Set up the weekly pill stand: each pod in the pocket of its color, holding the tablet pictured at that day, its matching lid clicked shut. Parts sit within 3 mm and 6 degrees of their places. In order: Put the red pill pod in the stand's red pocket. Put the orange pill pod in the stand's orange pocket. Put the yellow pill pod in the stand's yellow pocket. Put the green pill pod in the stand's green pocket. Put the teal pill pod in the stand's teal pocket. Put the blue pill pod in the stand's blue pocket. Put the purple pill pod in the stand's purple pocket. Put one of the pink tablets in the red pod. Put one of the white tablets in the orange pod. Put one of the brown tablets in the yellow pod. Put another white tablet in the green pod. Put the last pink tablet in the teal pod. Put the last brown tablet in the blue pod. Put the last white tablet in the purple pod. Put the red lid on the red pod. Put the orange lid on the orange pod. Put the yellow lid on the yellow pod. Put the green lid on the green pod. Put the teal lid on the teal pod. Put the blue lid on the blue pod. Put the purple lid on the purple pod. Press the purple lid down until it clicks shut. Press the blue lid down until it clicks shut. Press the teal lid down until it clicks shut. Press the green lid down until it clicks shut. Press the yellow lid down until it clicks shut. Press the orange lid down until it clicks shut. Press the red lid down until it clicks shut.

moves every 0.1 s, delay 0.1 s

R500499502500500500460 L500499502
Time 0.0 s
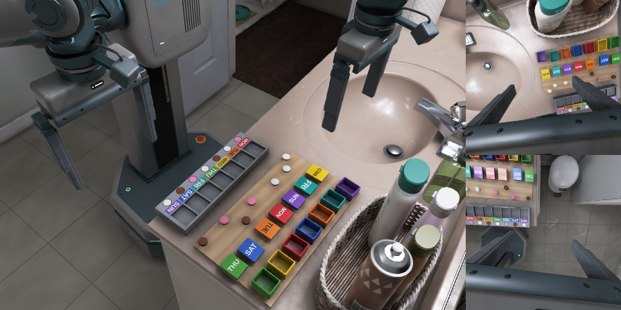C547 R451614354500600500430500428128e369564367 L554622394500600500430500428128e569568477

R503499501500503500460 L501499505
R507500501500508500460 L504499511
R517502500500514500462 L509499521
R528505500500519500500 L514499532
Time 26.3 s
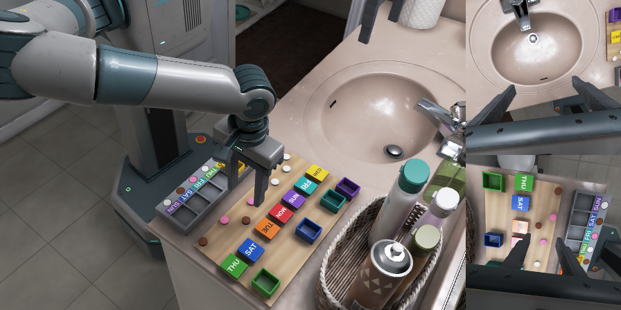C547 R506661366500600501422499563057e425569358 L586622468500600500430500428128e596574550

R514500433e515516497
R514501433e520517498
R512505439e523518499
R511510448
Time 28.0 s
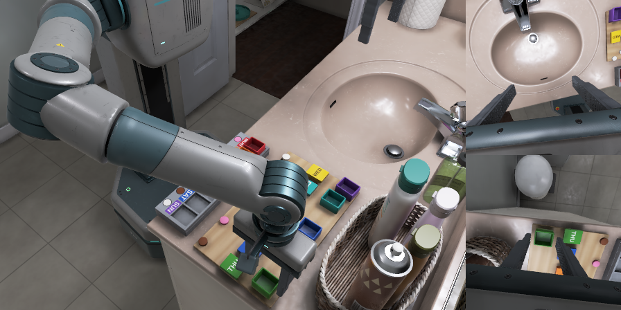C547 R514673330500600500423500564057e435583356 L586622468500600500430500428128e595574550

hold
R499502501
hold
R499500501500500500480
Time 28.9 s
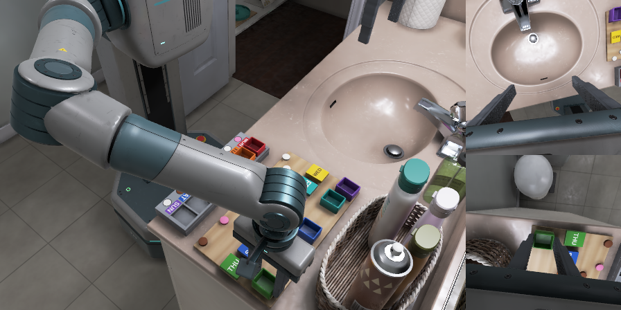C547 R514674330500600500423500564043e435584356 L586622468500600500430500428128e595574550

hold
R500499500500500500500
hold
hold
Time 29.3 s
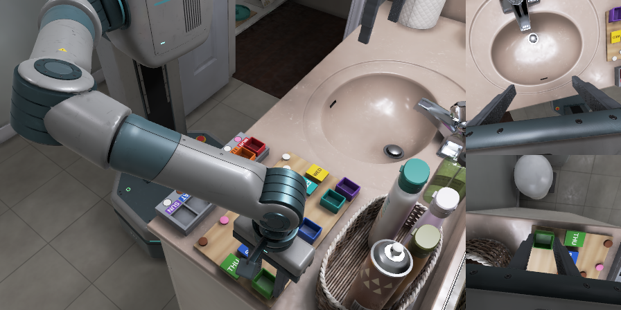C547 R514674330500600500423500564043e436584356 L586622468500600500430500428128e595574550

R499499501
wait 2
R499491501
R498482502
R496468511
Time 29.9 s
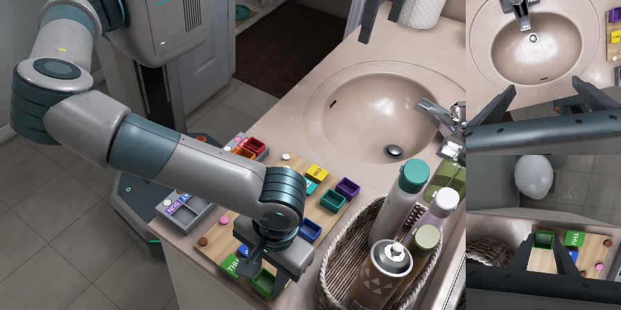C547 R514672330500600500423500564043e435583356 L586622468500600500430500428128e595574550

R491461523
R486465540e480471504
R480476553500499500500
R477488562
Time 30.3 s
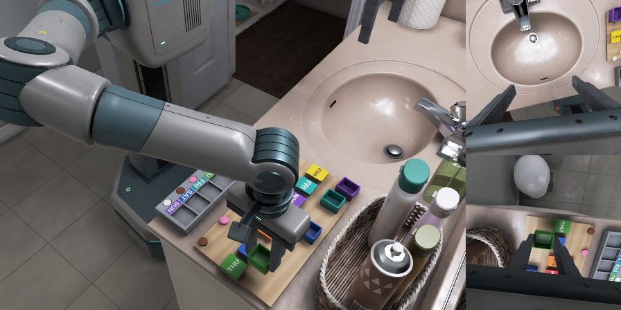C547 R510660342501600499423501564043e427573357 L586622468500600500430500428128e596574550

R476495565
R476499566501499501500
R476500566e488488503
R476500566e492488504
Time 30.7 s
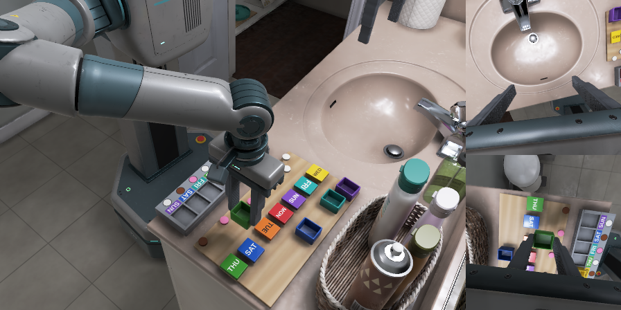C547 R502659364500600499422501563043e420568358 L586622468500600500430500428128e596574550

R476501565502499500500e497488505
R477504563
R479508558
R485513542
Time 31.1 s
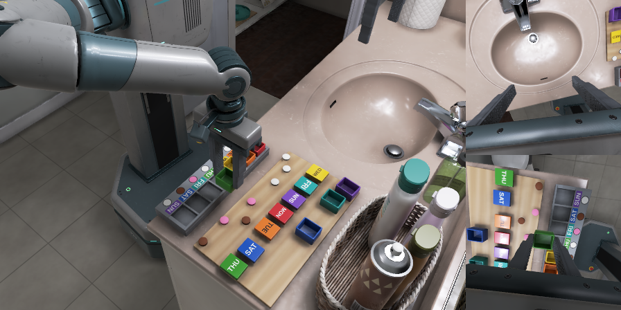C547 R493661386501600499422501562043e418564359 L586622468500600500430500428128e596574550

R492515524
R497512509
hold
hold
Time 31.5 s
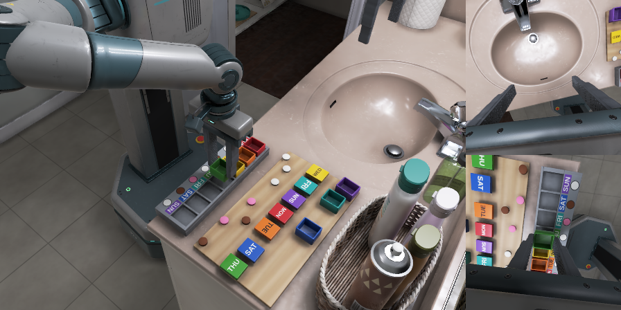C547 R492665392500600500422500562043e420565359 L587622468500600500430500428128e596574550

hold
R498506501
R498512501
R498516501499499500500
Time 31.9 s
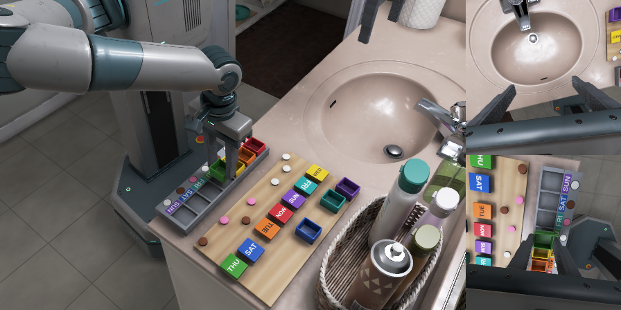C547 R491667392500600500422500562043e420566358 L586622468500600500430500428128e596574550

R499514501
R499512501
R499510501500500500500
hold
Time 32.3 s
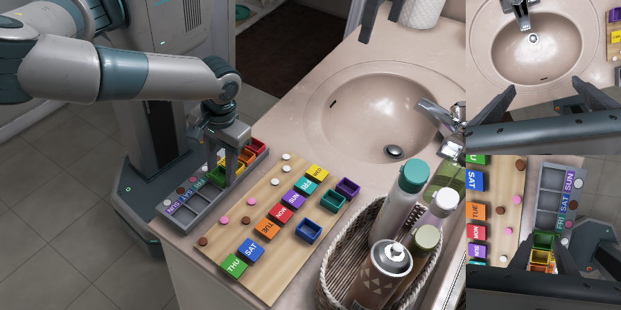C547 R491672392500600500421500562043e422569357 L586622468500600500430500428128e596574550

R499503500
Re503499501
hold
hold
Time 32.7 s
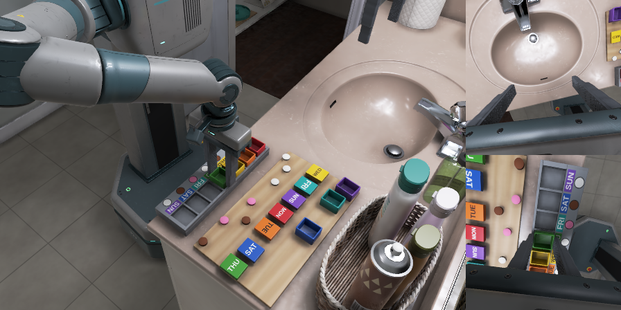C547 R491673392500600500421500562043e423569358 L586622468500600500430500428128e596574550

hold
R500500500500500500511
hold
hold
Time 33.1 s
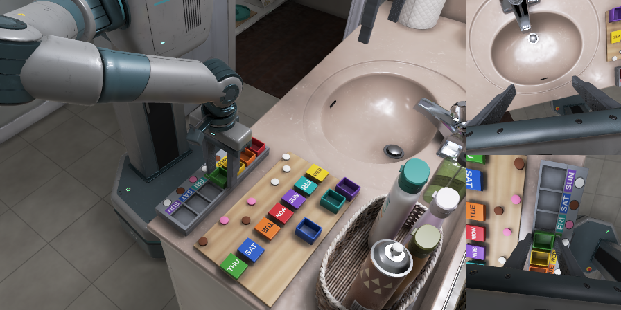C547 R491673392500600500421500562054e423569358 L586622468500600500430500428128e596574550

R499499501
R499498501
R499493501
R501486500
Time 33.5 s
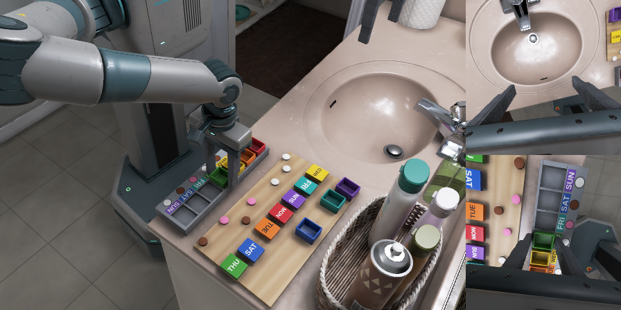C547 R491672392500600500421500562054e423568358 L586622468500600500430500428128e596574550

R510476498
R522470495
R540474491500501500500e528489509
R554483487500501500503e541496509
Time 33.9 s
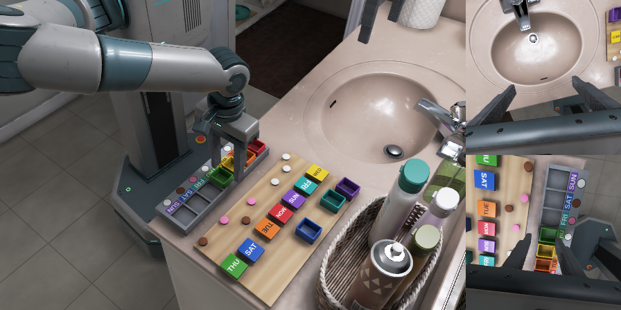C547 R498663391500600500422500562054e426564360 L586622468500600500430500428128e596574550

R563491485e550502510
R566496484500501500500e554508511
R566499484e555511513
R565500484499501499500
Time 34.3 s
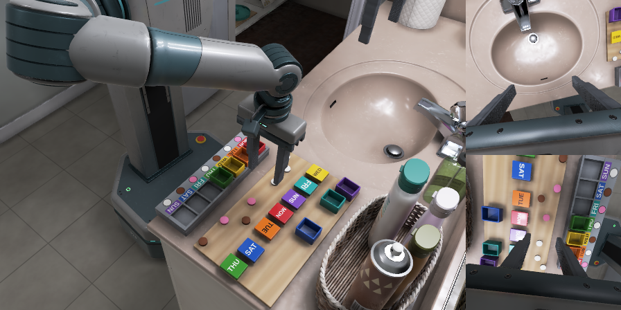C547 R521661385499600501422499563057e444566364 L587622468500600500430500428128e596574550

R565500484
R564502484499501499500
R560507485
R551512487
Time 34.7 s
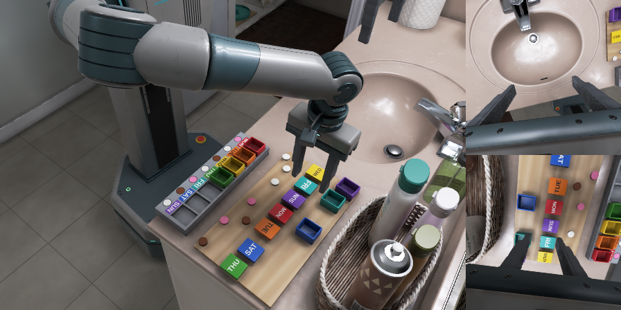C547 R545662380499600500423499564057e463573370 L587622468500600500430500428128e596574550

R533516492
R516516495
R504511498
hold
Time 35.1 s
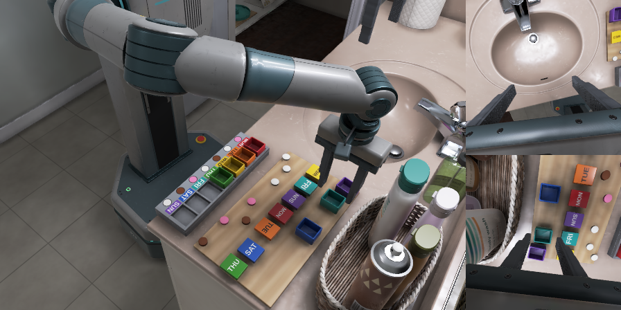C547 R554668378499600500423499564057e471579374 L587622468500600500430500428128e596574550

hold
hold
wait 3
R497500499
hold
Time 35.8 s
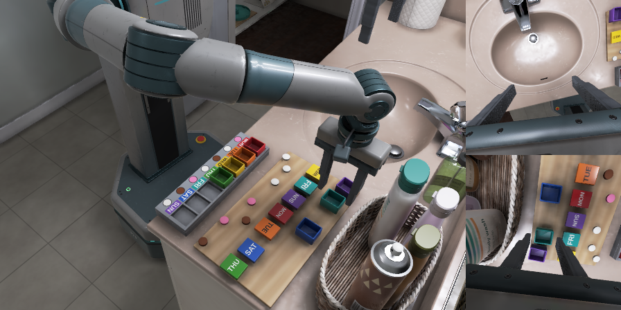C547 R554668378500600500423500564057e471579374 L587622468500600500430500428128e596574550

hold
hold
hold
R499504501
R499510501
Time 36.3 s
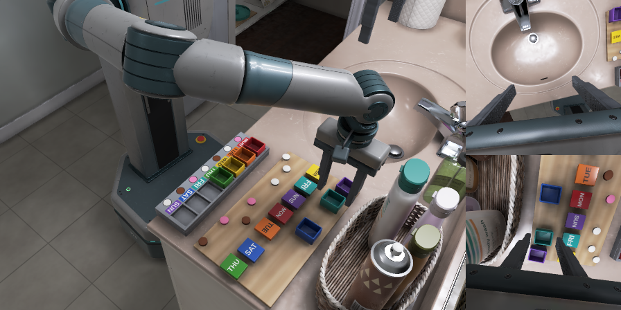C547 R553668377500600500423500564057e471579373 L587622468500600500430500428128e596574550

R499514501
R499514500
R499509500e504505502
R499505500
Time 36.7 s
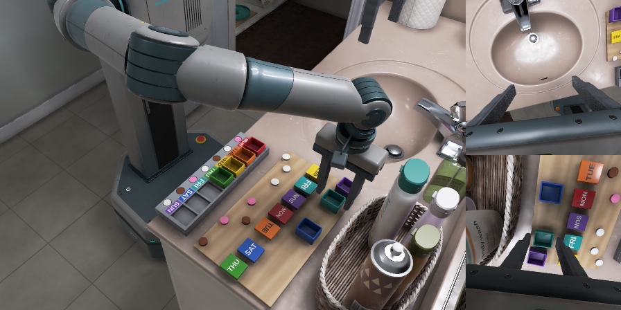C547 R553674377500600500423500564057e472582373 L587622468500600500430500428128e596574550

hold
hold
hold
R499499500500500499480
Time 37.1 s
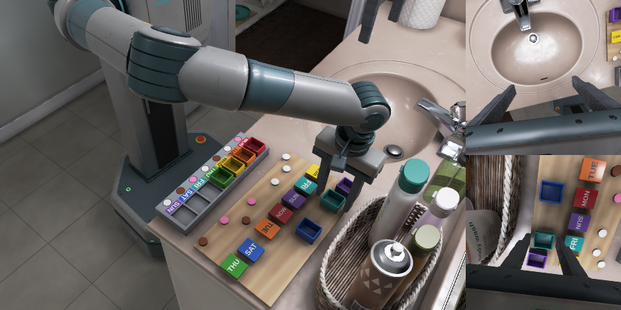C547 R553674377500600500423500564057e472581374 L587622468500600500430500428128e595574550

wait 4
R498499500500500500493
R498499500500500500504
hold
hold
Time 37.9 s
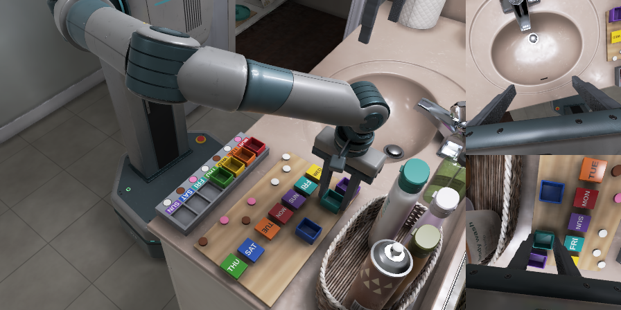C547 R553674377500600500423500564043e471581373 L587622468500600500430500428128e595574550

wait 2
R499494500
R498488501
R495476501
R489467501
R472465503
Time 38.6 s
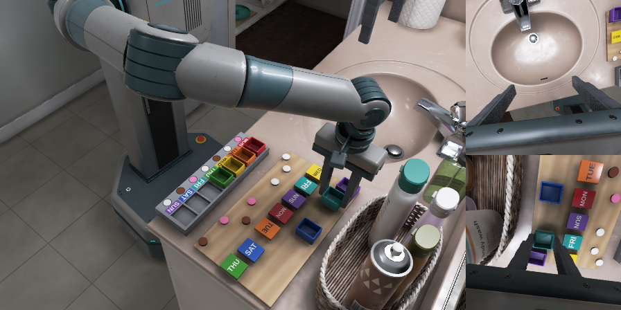C547 R553669378500600500423501564043e469577373 L587622468500600500430500428128e595574550

R454471505
R439482506
R432490506501499501500e446481480
R430496507
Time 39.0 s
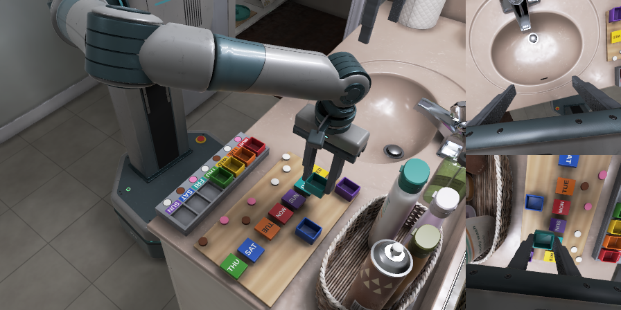C547 R537660379501600499423502564043e452568366 L586622468500600500430500428128e595574550

R430498508
R430500508
R429500508
R430501507500499501500e442497490
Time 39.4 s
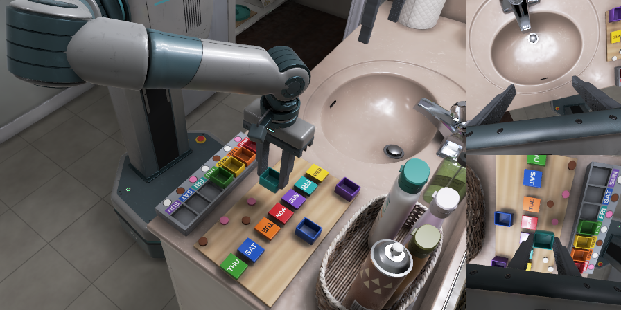C547 R513659381501600499422501563043e431565360 L587622468500600500430500428128e596574550

R432503507e443498493
R440506507
R451510506
R470512504
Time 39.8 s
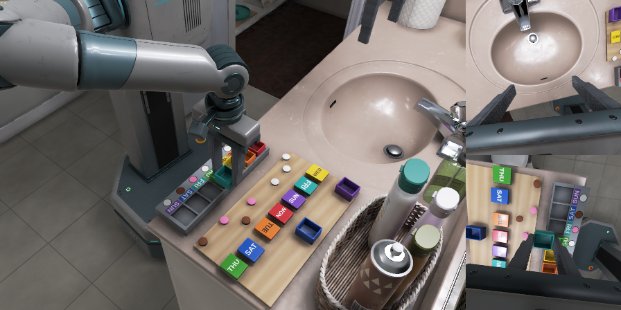C547 R490661384501600499422501562043e412565358 L586622468500600500430500428128e596575550

R485513502
R495509501
hold
hold
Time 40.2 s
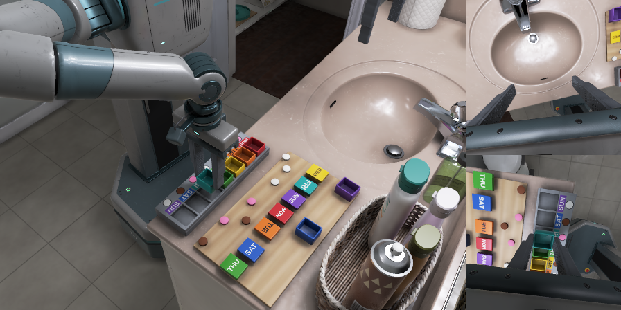C547 R485665384500600500422500562043e410567357 L587622468500600500430500428128e596574550

hold
hold
hold
R501499501
hold
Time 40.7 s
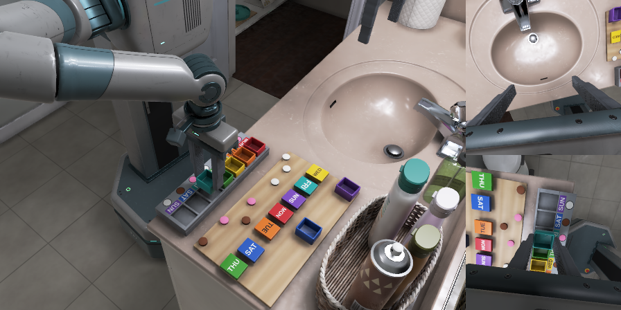C547 R485665384500600500422500562043e410567357 L586622468500600500430500428128e596574550

hold
hold
hold
R499506500e501510496
R499512500e501519493
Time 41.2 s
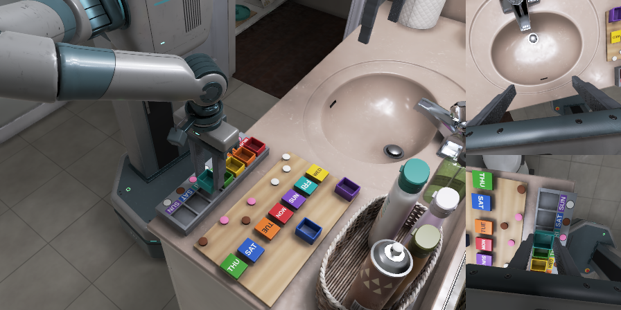C547 R485665384500600499422500562043e410568357 L586622468500600500430500428128e596574550

R499515500e503521493
R499515500e504516495
R499513501e504509497
R499510501
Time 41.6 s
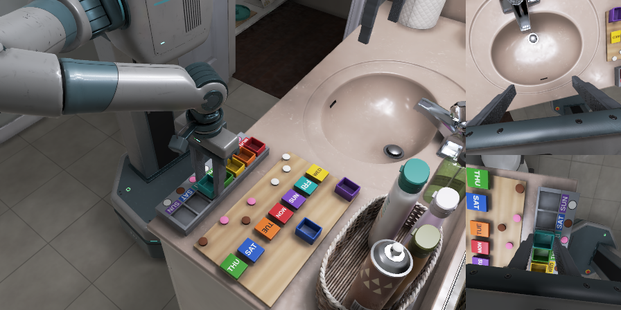C547 R485670384500600500422500562043e411574355 L586622468500600500430500428128e596574550

R499506501
hold
hold
R500500500500499500511
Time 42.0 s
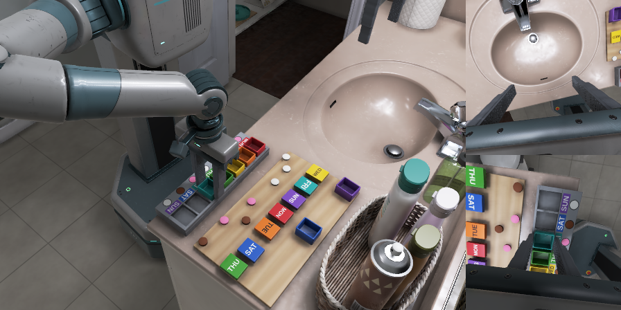C547 R485672384500600500422500562043e411574355 L586622468500600500430500428128e596574550

hold
hold
R499499501
R499498501
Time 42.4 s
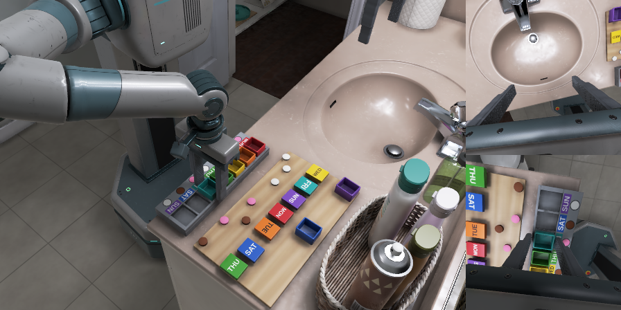C547 R485673384500600500421500562054e411575355 L586622468500600500430500428128e596574550

R499494501
R500488500
R506479498
R514472493500501500500
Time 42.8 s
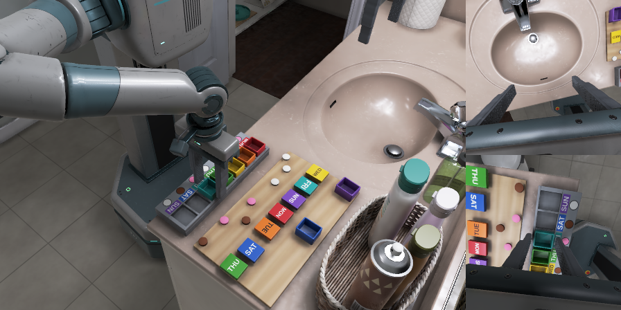C547 R486668383500600500421500562054e411573355 L586622468500600500430500428128e596574550

R530474486
R545480478500501500503e534492504
R556489473e546496505
R560495471e552501506
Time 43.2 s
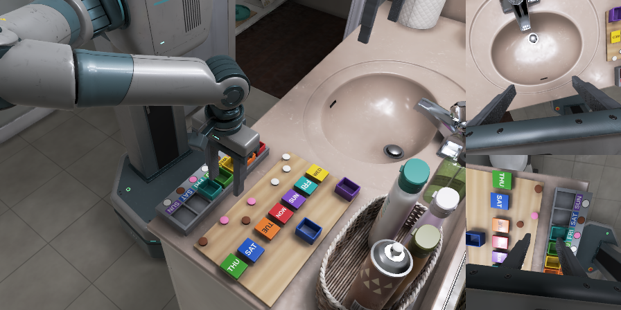C547 R499662377499600500422500563057e421570357 L586622468500600500430500428128e596574550

R561498471500501499500
R561499471
R560501470
R558504471
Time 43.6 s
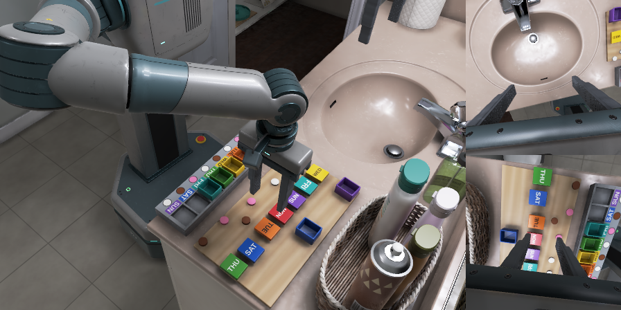C547 R521661366499600501423499563057e439573360 L586622468500600500430500428128e596574550

R550509475
R539513480499501499500e543516512
R523515488e528513508
R510514494e515512503
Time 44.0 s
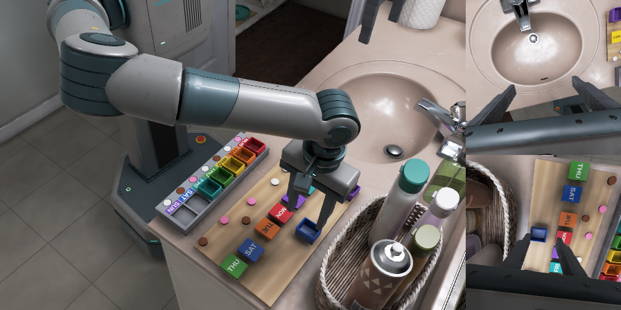C547 R537665359499600501423499564057e454578364 L587622468500600500430500428128e595574550

R502509498e506509500
R499504499
hold
hold
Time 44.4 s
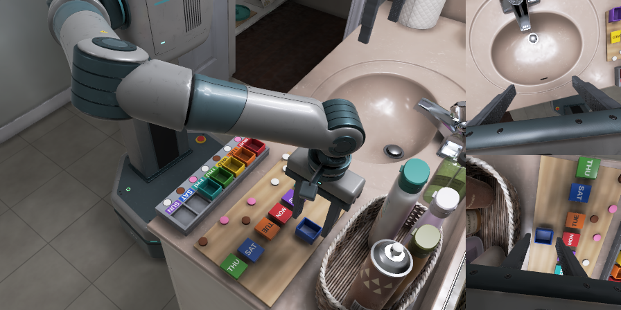C547 R538668358500600500423500564057e454580363 L586622468500600500430500428128e596574550

hold
R499505501
R499511501
R498516501
R498515500
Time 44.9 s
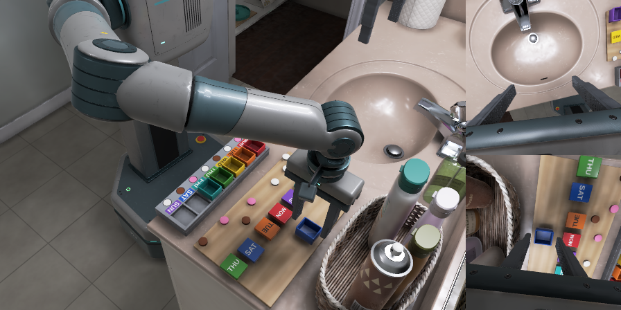C547 R538670359500600500423500564057e455582363 L586622468500600500430500428128e596574550

R499510500
R499505500
hold
hold
